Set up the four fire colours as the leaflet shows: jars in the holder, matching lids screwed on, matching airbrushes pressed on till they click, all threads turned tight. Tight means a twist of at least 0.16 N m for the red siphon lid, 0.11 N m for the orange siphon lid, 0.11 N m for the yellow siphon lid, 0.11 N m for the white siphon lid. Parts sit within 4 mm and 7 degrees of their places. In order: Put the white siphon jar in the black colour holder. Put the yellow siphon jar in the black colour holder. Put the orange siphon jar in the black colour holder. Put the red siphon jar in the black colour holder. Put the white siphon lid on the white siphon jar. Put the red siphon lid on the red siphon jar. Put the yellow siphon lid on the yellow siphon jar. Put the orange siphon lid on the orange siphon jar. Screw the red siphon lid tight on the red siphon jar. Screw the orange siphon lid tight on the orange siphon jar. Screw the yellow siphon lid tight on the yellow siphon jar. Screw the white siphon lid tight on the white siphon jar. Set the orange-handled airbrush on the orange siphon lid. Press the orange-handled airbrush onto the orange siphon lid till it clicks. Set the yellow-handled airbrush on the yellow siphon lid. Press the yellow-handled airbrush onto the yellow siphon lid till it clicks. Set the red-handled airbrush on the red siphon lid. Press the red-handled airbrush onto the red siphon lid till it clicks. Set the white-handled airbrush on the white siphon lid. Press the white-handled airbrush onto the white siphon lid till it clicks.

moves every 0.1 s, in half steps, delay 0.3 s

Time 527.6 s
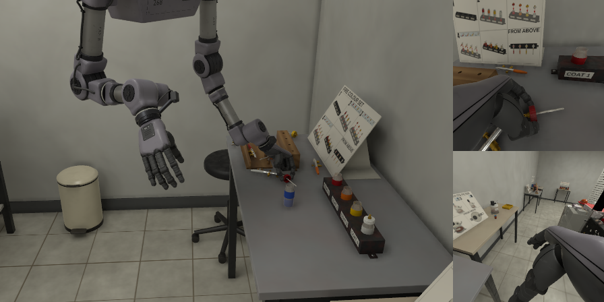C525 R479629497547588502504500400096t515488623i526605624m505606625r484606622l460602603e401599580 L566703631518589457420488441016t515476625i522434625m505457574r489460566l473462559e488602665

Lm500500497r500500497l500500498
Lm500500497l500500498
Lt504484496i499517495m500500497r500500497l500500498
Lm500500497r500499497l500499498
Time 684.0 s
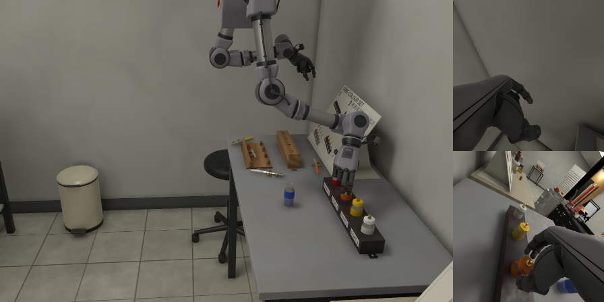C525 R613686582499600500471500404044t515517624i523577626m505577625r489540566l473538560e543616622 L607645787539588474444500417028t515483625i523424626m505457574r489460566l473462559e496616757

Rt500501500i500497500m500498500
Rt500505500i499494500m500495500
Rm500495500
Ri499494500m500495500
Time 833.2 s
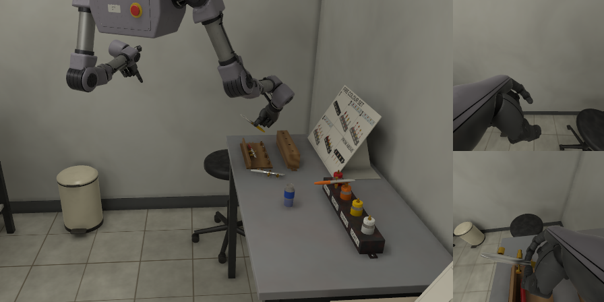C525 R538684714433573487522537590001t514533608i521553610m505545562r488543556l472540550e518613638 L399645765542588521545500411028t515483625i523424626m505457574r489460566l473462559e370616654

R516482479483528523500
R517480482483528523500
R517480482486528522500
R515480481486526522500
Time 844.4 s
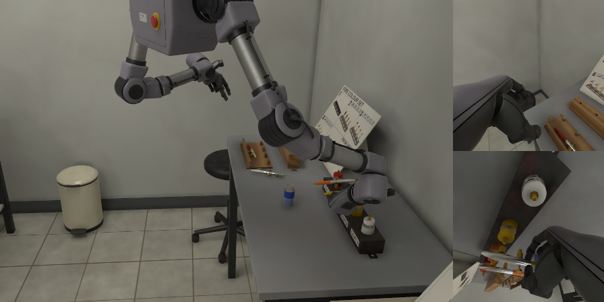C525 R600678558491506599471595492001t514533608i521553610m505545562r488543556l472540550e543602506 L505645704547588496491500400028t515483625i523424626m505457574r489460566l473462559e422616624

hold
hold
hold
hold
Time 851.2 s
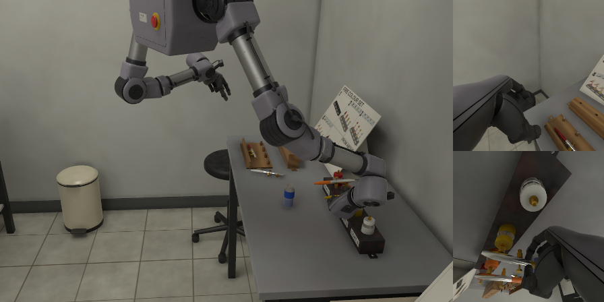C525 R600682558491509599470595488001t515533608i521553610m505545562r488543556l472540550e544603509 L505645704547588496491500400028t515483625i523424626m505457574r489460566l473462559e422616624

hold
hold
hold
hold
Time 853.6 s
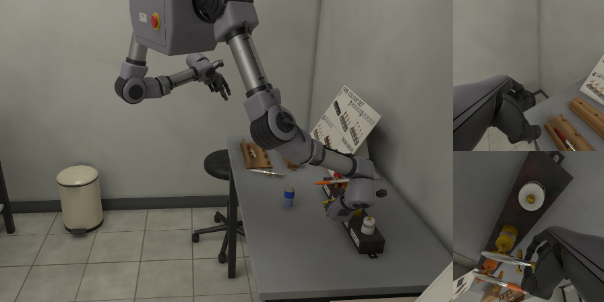C525 R599684557493511599489599488005t514530608i522556610m505545562r488543556l472540550e538603505 L505645704547588496491500400028t515483625i523424626m505457574r489460566l473462559e422616624

Rt501500500m500499507r500499505l500499505
Rt500503500m500501505r500499505l500499504
Rm500501504r500499504l500499504
hold
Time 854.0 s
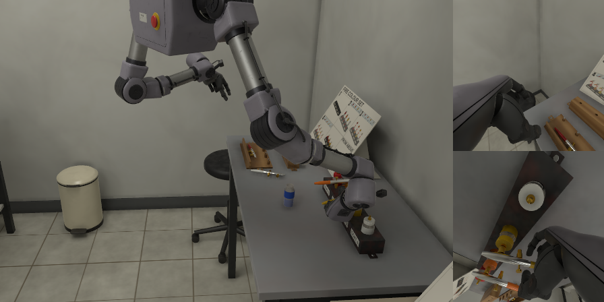C525 R599684557493511599489599488016t515523608i523566609m505543570r488541562l473539555e538603505 L505645704547588496491500400028t515483625i523424626m505457574r489460566l473462559e422616624

hold
hold
hold
hold
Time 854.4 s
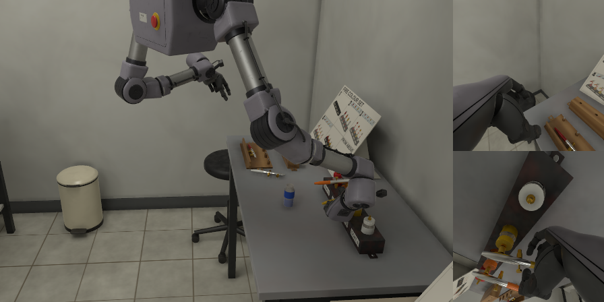C525 R599684557493511599489599488014t515526608i523566609m505543574r489540565l473538559e538603505 L505645704547588496491500400028t515483625i523424626m505457574r489460566l473462559e422616624

hold
hold
hold
hold
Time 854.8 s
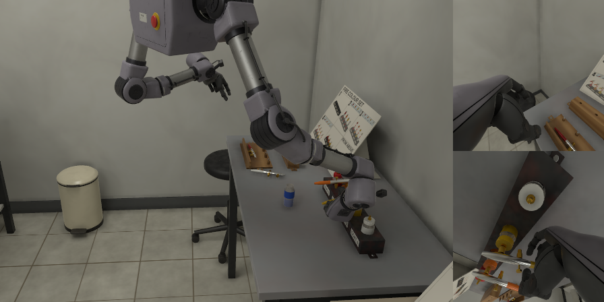C525 R599684557493511599489599488014t515526608i523566609m505544574r489540565l473538559e538603505 L505645704547588496491500400028t515483625i523424626m505457574r489460566l473462559e422616624

hold
hold
hold
hold
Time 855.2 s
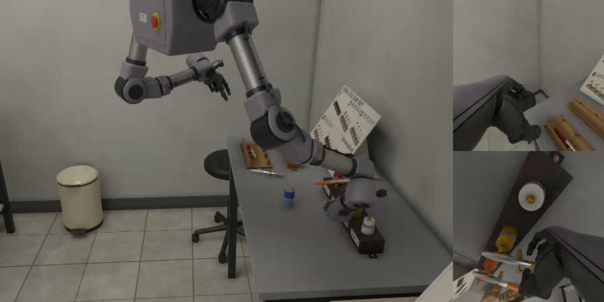C525 R599684557493511599489599488014t515526608i523566609m505544574r489540565l473538559e538603505 L505645704547588496491500400028t515483625i523424626m505457574r489460566l473462559e422616624

hold
hold
hold
hold
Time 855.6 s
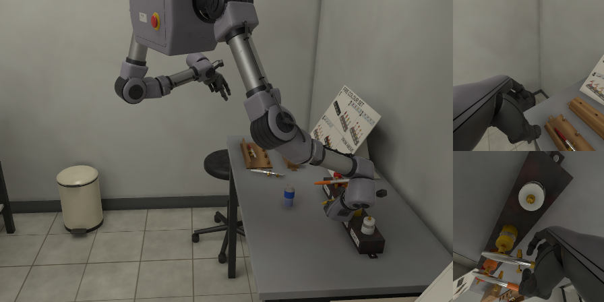C525 R599684557493511599489599488014t515526608i523566609m505544574r489540565l473538559e538603505 L505645704547588496491500400028t515483625i523424626m505457574r489460566l473462559e422616624

hold
hold
hold
R500500500491502500500i500501500
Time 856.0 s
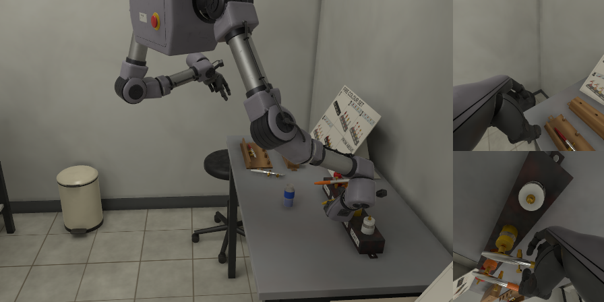C525 R599684557493511599489599488014t515526608i523566609m505544574r489540565l473538559e538603505 L505645704547588496491500400028t515483625i523424626m505457574r489460566l473462559e422616624

R500498500482504499500
R498498499474506497500t500499500
R498496499470508497500
R498496499465508497500
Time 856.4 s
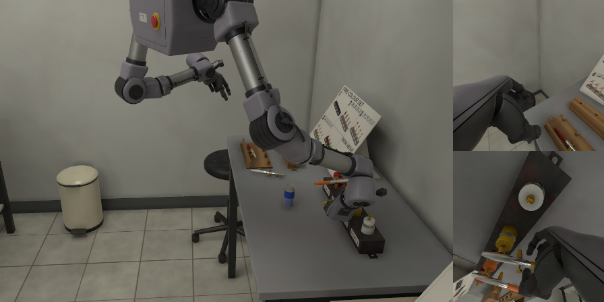C525 R599684557494517598489598482014t515526608i523567609m505544574r489540565l473538559e536603503 L505645704547588496491500400028t515483625i523424626m505457574r489460566l473462559e422616624

R500496500465508497500
R499494502466510495500
R498494499466510495500
R496494498463510496500
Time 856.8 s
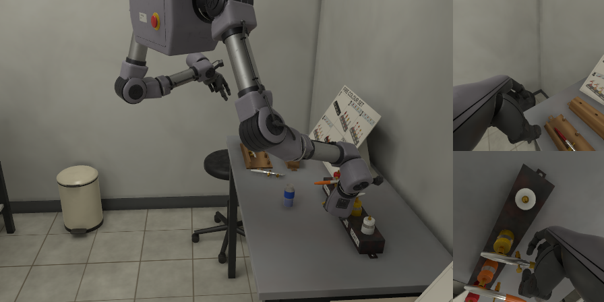C525 R599685556500541591489591460015t515525608i523567609m505544574r489540565l473538559e530604501 L505645704547588496491500400028t515483625i523424626m505457574r489460566l473462559e422616624

R498492499463510496500t500498500i500502500
R500490500463510496500t500495500i500506500
R500492500463508496500t500492501i501509500
R497490501462508498500t500490504i501510504
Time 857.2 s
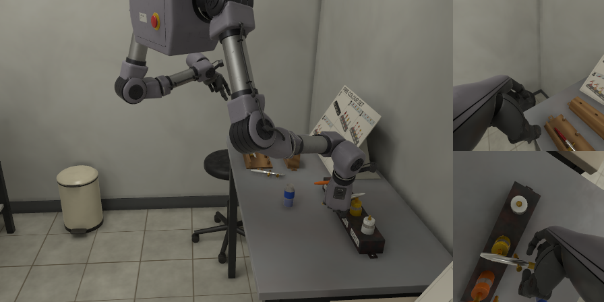C525 R599684555507562578488578438016t515525608i523568609m505544574r489540565l473538559e524608505 L505645704547588496491500400028t515483625i523424626m505457574r489460566l473462559e422616624

R496490503462510498500t500489508i501510508
R498488504463510496500t500488512i500508511
R498490504463506496500t500489512i500507511
R504488505463502496500t500490508i500508508
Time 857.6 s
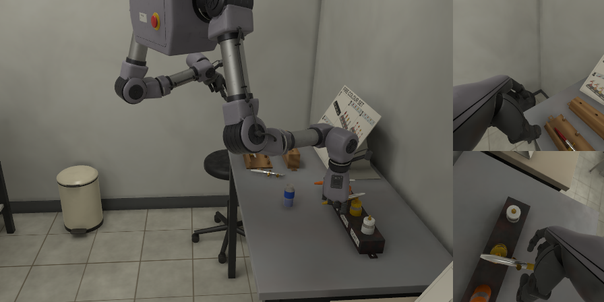C525 R599682554514581558485559421033t515514612i524580614m505544574r489540565l473538559e520613516 L505645704547588496491500400028t515483625i523424626m505457574r489460566l473462559e422616624

R513484509463498496500t500491504i501512504
R524482511464490494500t500490501i501509502
R530482512467484494500t500490499i501512499
R534482514468480492500t501492499i501509499
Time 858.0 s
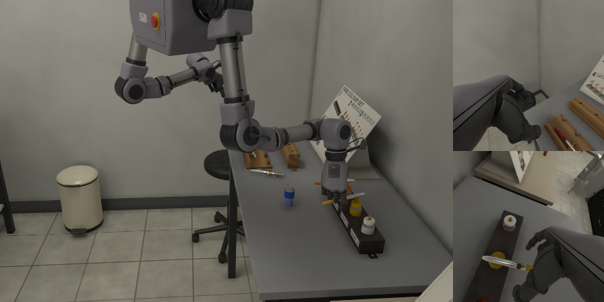C525 R600679554518592535485537408053t515500624i525592626m505544574r489540565l473538559e519618530 L505645704547588496491500400028t515483625i523424626m505457574r489460566l473462559e422616624

R536480513468480492500t501494499
R534478514470480493500t500497499
R530476512472482494500
R525480509478486495500
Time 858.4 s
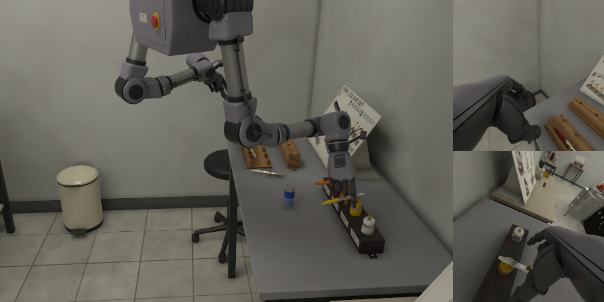C525 R607675556520597515499515401070t515489623i526605625m505544574r489540565l473538559e522619543 L505645704547588496491500400028t515483625i523424626m505457574r489460566l473462559e422616624

R517486507484490496500
R510494503490494497500
R502498501496498498500
R500500500
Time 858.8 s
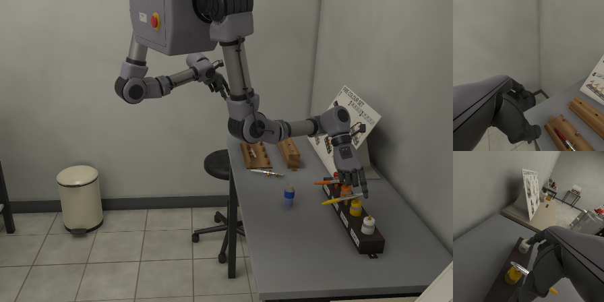C525 R612671557523597501510499400071t515488623i526605624m505544574r489540565l473538559e524619549 L505645704547588496491500400028t515483625i523424626m505457574r489460566l473462559e422616624

hold
hold
hold
hold
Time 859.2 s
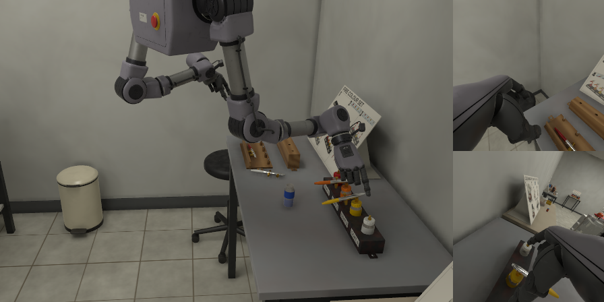C525 R613671557524597500511497401071t515488623i526605624m505544574r489540565l473538559e524619550 L505645704547588496491500400028t515483625i523424626m505457574r489460566l473462559e422616624

Rm500500501
Rm500501513
Rm500514535
Rm500545547
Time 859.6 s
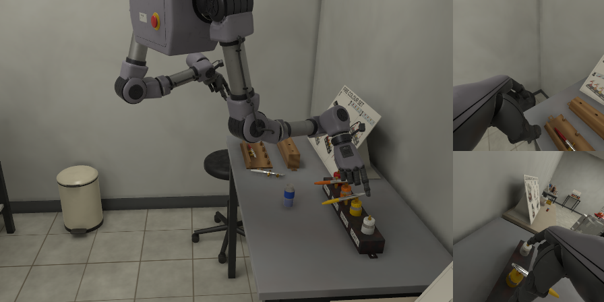C525 R613671557524597500511497401071t515488623i526605624m505543574r489540565l473538559e524619550 L505645704547588496491500400028t515483625i523424626m505457574r489460566l473462559e422616624

Rm500554536
Rm500547515
Rm500525502
Rm500511500
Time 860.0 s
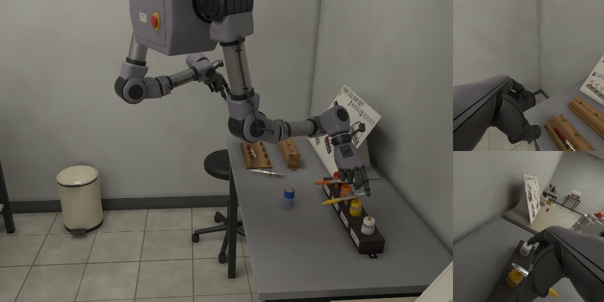C525 R613671557524597500511497401090t515488623i526605624m505581623r489540565l473538559e524619550 L505645704547588496491500400028t515483625i523424626m505457574r489460566l473462559e422616624

hold
Rt500506502i500497501m500499500
Rt500510502i499494501m500495500
Rt500513502i499491501m500491500
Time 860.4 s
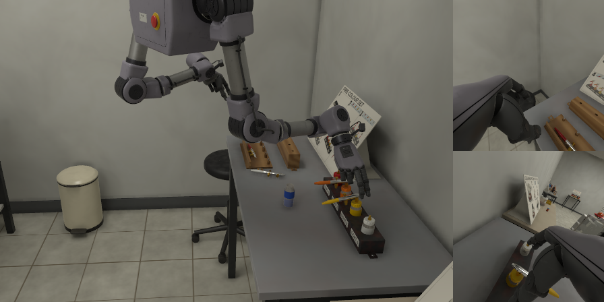C525 R613671557524597500511497401096t515488623i526605624m505606626r489540565l473538559e524619550 L505645704547588496491500400028t515483625i523424626m505457574r489460566l473462559e422616624

Rt500512500i499490500m500490500
Rt500509500i499490500m500489500
Rt500508500i499490500m500489500
Rt500509500i499489500m500489500
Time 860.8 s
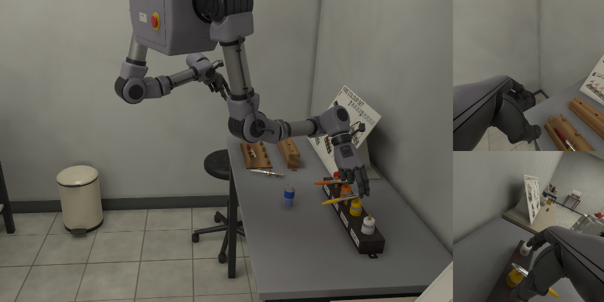C525 R613671557524597500511497401080t515501625i525595626m505597626r489540565l473538559e524619550 L505645704547588496491500400028t515483625i523424626m505457574r489460566l473462559e422616624

Rt500510500i499490500m500489500
Rt500509500i499490500m500489500
Rt500509500i499490500m500489500
Rt500509500i499489500m500489500
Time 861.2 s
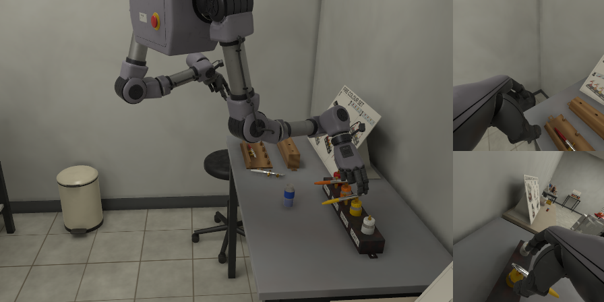C525 R613671557524597500511497401056t515512625i524582626m505584626r489540565l473538559e524619550 L505645704547588496491500400028t515483625i523424626m505457574r489460566l473462559e422616624

Rt500508500i499494500m500494500
Rt500504500i500496500m500495500
Rt500501499i500498499m500498499
Rt500502500
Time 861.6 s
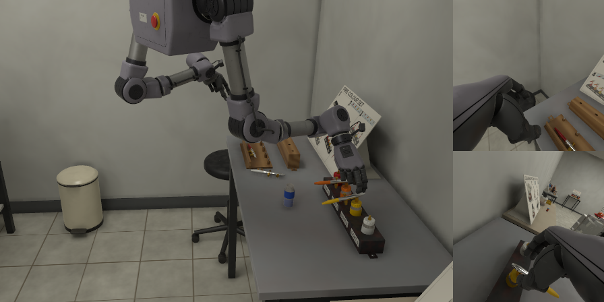C525 R613671557524597500511497401033t515522625i523570626m505571626r489540565l473538559e524619550 L505645704547588496491500400028t515483625i523424626m505457574r489460566l473462559e422616624

R500506500t500501500m500499500
R500514500
R500518500
R500518500
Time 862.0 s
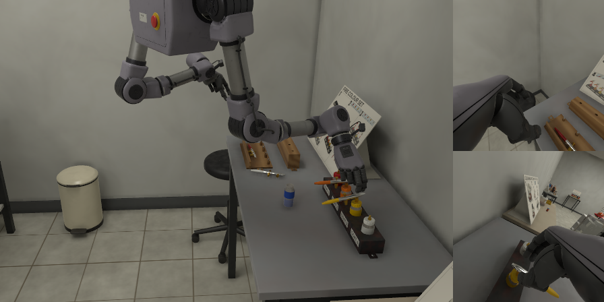C525 R613671557524597500511497401028t515525625i522568625m505569625r489540565l473538559e524619550 L505645704547588496491500400028t515483625i523424626m505457574r489460566l473462559e422616624

R500516500
R500516500
R500518500
R500518500
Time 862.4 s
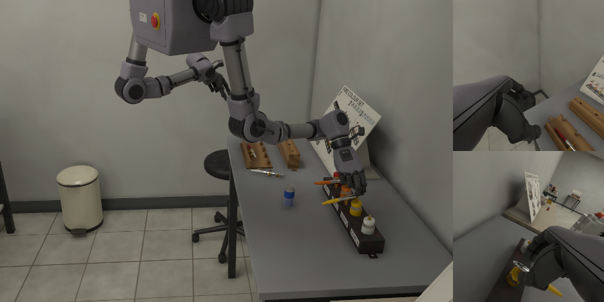C525 R613675557524597500511497401028t515525625i522568625m505568626r489540565l473538559e524619550 L505645704547588496491500400028t515483625i523424626m505457574r489460566l473462559e422616624

R500512500
hold
hold
Rt500502500i500501501m500498500
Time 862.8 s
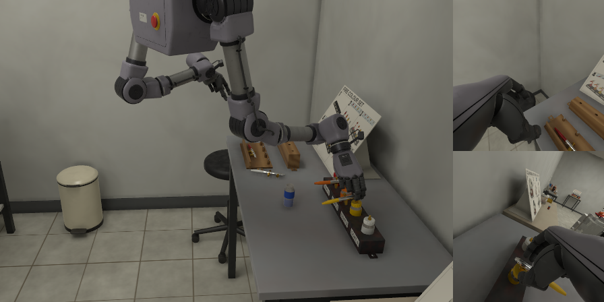C525 R613678557524597500511497401028t515525625i522568625m505568626r489540565l473538559e525618551 L505645704547588496491500400028t515483625i523424626m505457574r489460566l473462559e422616624

Rt500506500i500497501m500495500
Rt500506500m500495500
Rt500506500i499494500m500494500
Rt500506500i499493500m500494500
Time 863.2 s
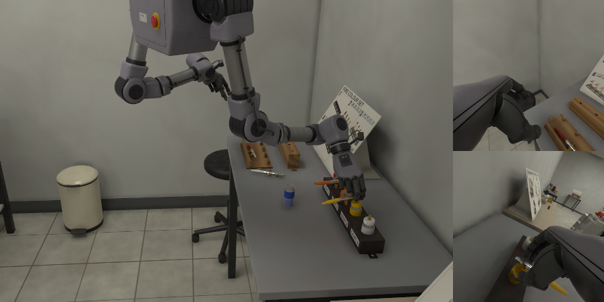C525 R613678557524597500511497401025t515527625i522568626m505566626r489540565l473538559e525618551 L505645704547588496491500400028t515483625i523424626m505457574r489460566l473462559e422616624

Rt500506500i499493500m500494500
Rt500506500i499493500m500494500
Rt500501499i499493499m500499499
Rt501511496i499494497m500495497
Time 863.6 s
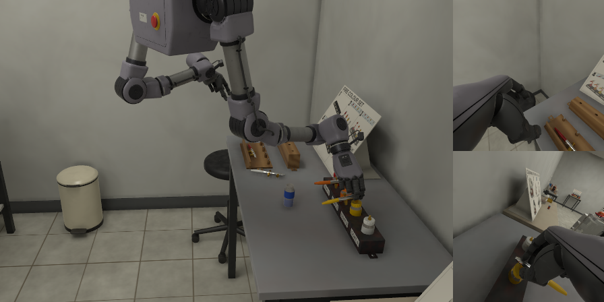C525 R613678557524597500511497401011t515534625i522560626m505559626r489540565l473538559e525618551 L505645704547588496491500400028t515483625i523424626m505457574r489460566l473462559e422616624

Rt502524490i499489495m500490494r500500497l500500498
Rt504536483i499485493m500485492
Ri499483493m500485492r500500497l500500497
Rt505533484r500500497
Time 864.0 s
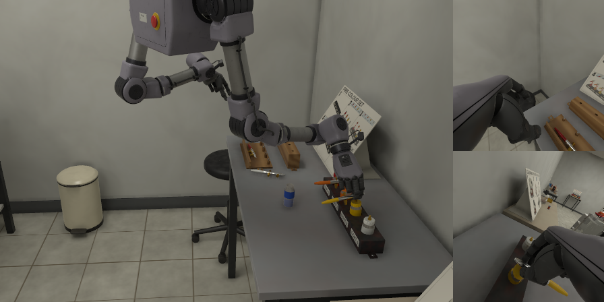C525 R613678557524597500511497401007t515535624i521558625m505557625r489540565l473538559e525618551 L505645704547588496491500400028t515483625i523424626m505457574r489460566l473462559e422616624

Rm500484492l500500498
Rr500500497l500500498
hold
Rr500501497l500501498
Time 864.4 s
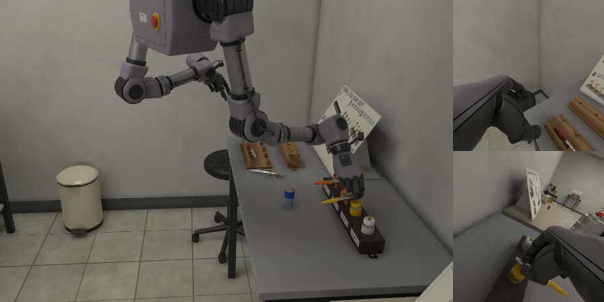C525 R613678557524597500511497401006t515537624i521558625m505557625r489541561l473538556e525618551 L505645704547588496491500400028t515483625i523424626m505457574r489460566l473462559e422616624

R503500499501500507500
R506500501501500514500r500501498l500501498
R511500501500500521500
R512500499499498522500r500501499l500501498
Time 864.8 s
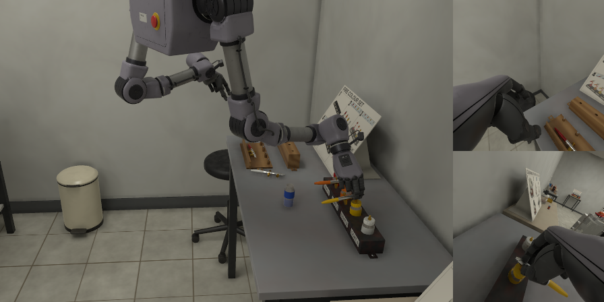C525 R613678557522598500511498401006t515537624i521558625m505557625r488541558l473538554e526618551 L505645704547588496491500400028t515483625i523424626m505457574r489460566l473462559e422616624

R512500499499498522500
R509500500500500521500
R506502501501500514500
R503506499501500507500
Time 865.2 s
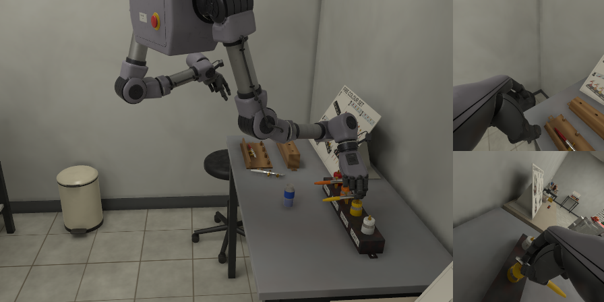C525 R614679557507600500512499401006t515537624i521558625m505557625r488542556l472539551e533616553 L505645704547588496491500400028t515483625i523424626m505457574r489460566l473462559e422616624

R498510499
R499514502
R497516501
R496518500
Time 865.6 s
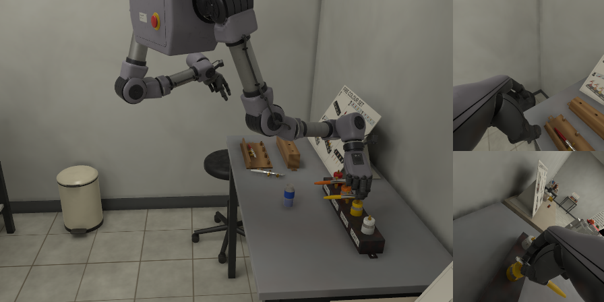C525 R615679557500600500512500401006t515537624i521558625m505557625r488542556l472540551e537615554 L505645704547588496491500400028t515483625i523424626m505457574r489460566l473462559e422616624

hold
hold
R493506501
R493498501501500498500
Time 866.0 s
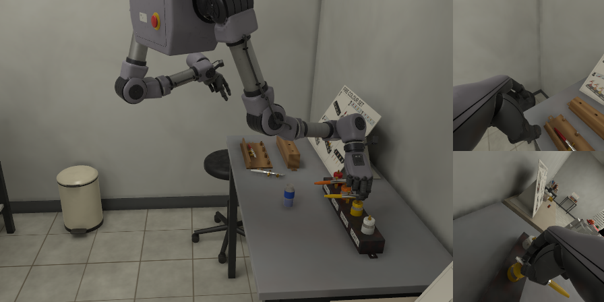C525 R616680557500600500512500401006t515537624i521558625m505557625r488542556l472540551e537615554 L505645704547588496491500400028t515483625i523424626m505457574r489460566l473462559e422616624

R488498501499500493500
R487496500501500489500
hold
R498498499499500497500
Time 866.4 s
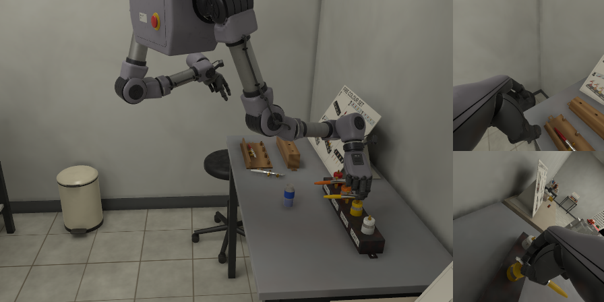C525 R615679557502600500512500401006t515537624i521558625m505557625r488542556l472540551e535616554 L505645704547588496491500400028t515483625i523424626m505457574r489460566l473462559e422616624

hold
hold
R500500500
hold
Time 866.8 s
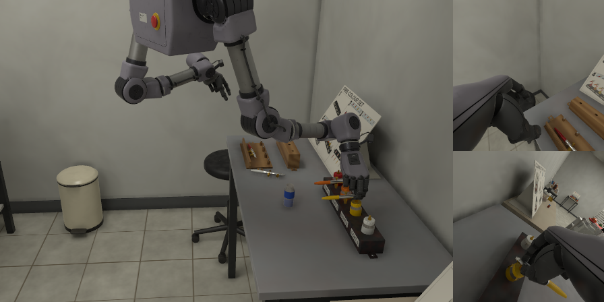C525 R614679557506600500512500401006t515537624i521558626m505557625r488542556l472540551e533616553 L505645704547588496491500400028t515483625i523424626m505457574r489460566l473462559e422616624

hold
hold
hold
hold
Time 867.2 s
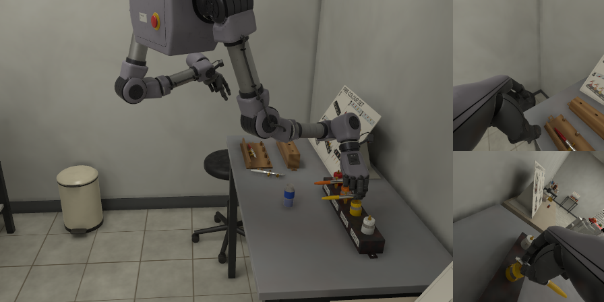C525 R614679557506600500512500401006t515537624i521558626m505557625r488542556l472540551e533616553 L505645704547588496491500400028t515483625i523424626m505457574r489460566l473462559e422616624

hold
hold
hold
hold
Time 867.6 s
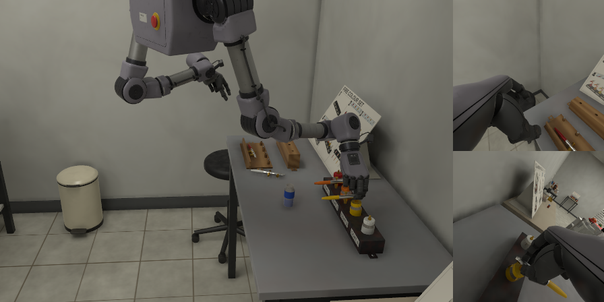C525 R614679557506600500512500401006t515537624i521558626m505557625r488542556l472540551e533616553 L505645704547588496491500400028t515483625i523424626m505457574r489460566l473462559e422616624

hold
hold
hold
hold
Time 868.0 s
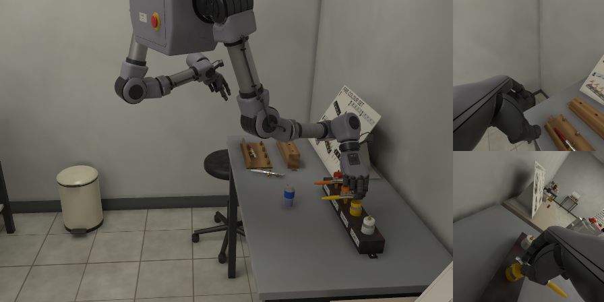C525 R614679557506600500512500401006t515537624i521558626m505557625r488542556l472540551e533616553 L505645704547588496491500400028t515483625i523424626m505457574r489460566l473462559e422616624

hold
hold
hold
hold
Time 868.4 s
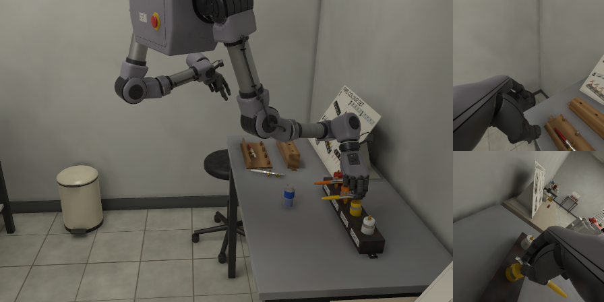C525 R614679557506600500512500401006t515537624i521558626m505557625r488542556l472540551e533616553 L505645704547588496491500400028t515483625i523424626m505457574r489460566l473462559e422616624

hold
R500500500500496500500
R500500500500492500500
hold
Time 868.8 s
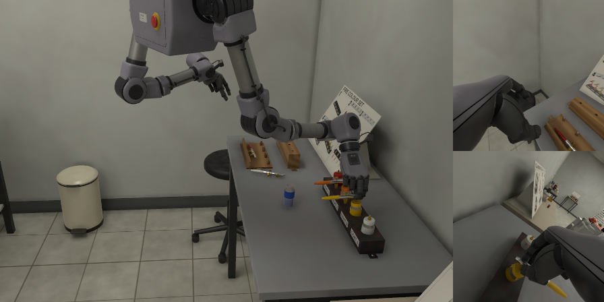C525 R614679557506600500512500401006t515537624i521558626m505557625r488542556l472540551e533616553 L505645704547588496491500400028t515483625i523424626m505457574r489460566l473462559e422616624

Rt503525490i499487495m500488494l500501500
Rt501509497i500495498m500496498l500501500
Rt500499500i500501500m500501500l500499500
Rl500499500
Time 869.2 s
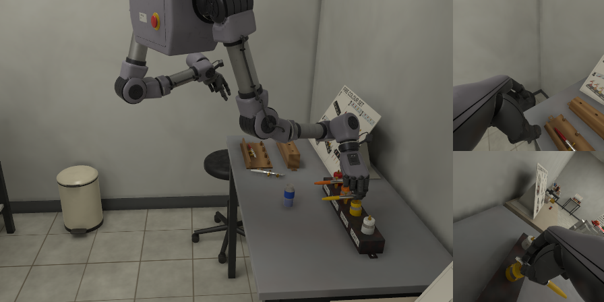C525 R614679557506600500515500401006t515537624i521558626m505557625r488542556l472540551e532617552 L505645704547588496491500400028t515483625i523424626m505457574r489460566l473462559e422616624

Ri500501500m500501500
Rt500500499
Rt500498500i500503500m500503500
Rt500493500i501506500m500507500r500499503l500499502
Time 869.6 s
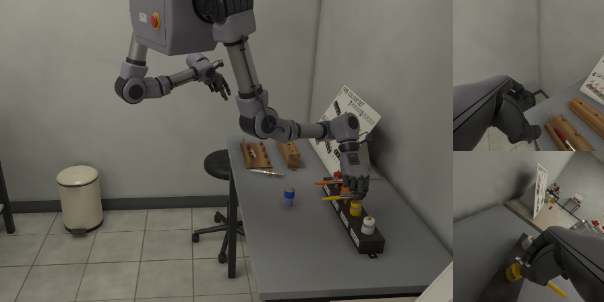C525 R614679557506600501515500401010t515534624i522560626m505559626r488542556l472539551e532617552 L505645704547588496491500400028t515483625i523424626m505457574r489460566l473462559e422616624

Rt500491500i501508500m500508500r500499505l500499504
Rt500494500i500505500m500505500r500499505l500499505
Rr500499505l500499505
Rr500499505l500499504
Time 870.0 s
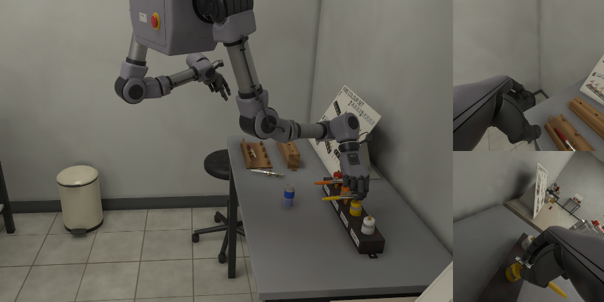C525 R614679557506600501515500401022t515529624i522565626m505565625r488542559l473538553e532617552 L505645704547588496491500400028t515483625i523424626m505457574r489460566l473462559e422616624

hold
Rl500500502
hold
hold
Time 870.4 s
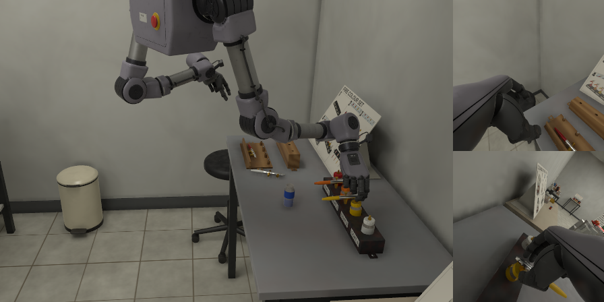C525 R614679557506600501515500401026t515526624i522568626m505567625r489540565l473537558e532617552 L505645704547588496491500400028t515483625i523424626m505457574r489460566l473462559e422616624

hold
hold
hold
hold
